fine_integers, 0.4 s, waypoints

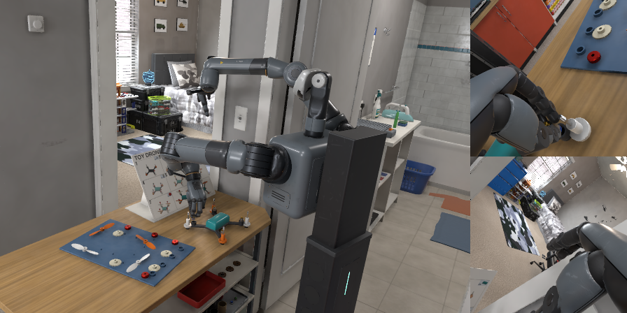R 685 -26 470, 24 -36 -90, 86 -36 37, 96, tips 17 -13 122, 29 106 123, 6 107 125, -18 107 121. L 479 158 72, 3 0 -100, 98 -22 2, 4, tips 16 -36 123, 24 -55 124, 6 -59 124, -13 -42 56. Base. Camera -689 1024 828, 70 -64 -32, -65 -75 8
68549,-2576,46990,22764,14479,160,9600,1686,-1272,12193,2906,10599,12348,560,10703,12460,-1797,10682,12107,47884,15757,7156,24404,19580,355,424,1649,-3623,12327,2421,-5500,12428,560,-5894,12411,-1349,-4212,5643,0,0,0

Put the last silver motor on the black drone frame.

68520,-2648,46992,22769,14476,165,9600,1682,-1267,12195,2905,10594,12351,560,10697,12462,-1797,10676,12109,47848,15802,6924,24379,19556,370,0,1749,-4604,11980,2428,-5095,12286,560,-5406,12180,-1337,-4217,5636,1,0,3
